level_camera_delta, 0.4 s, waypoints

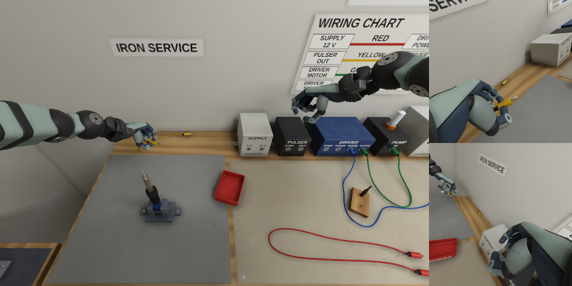R 232 312 407, -39 90 -19, -43 0 90, 12, tips 14 22 91, 14 57 92, 5 37 62, -9 34 55. L -201 437 428, 44 90 -6, -16 1 -99, 1, tips 14 -28 90, 16 -46 91, 5 -37 53, -8 -36 47. Base. Head 0 45. Camera 569, 0 71 70, 100 0 0

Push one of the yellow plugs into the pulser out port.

R500500501500500500499t500500500i500499500m500500500r500500500 L494500490499500500499t501493497i501507496m500500500r500500500 B500500500
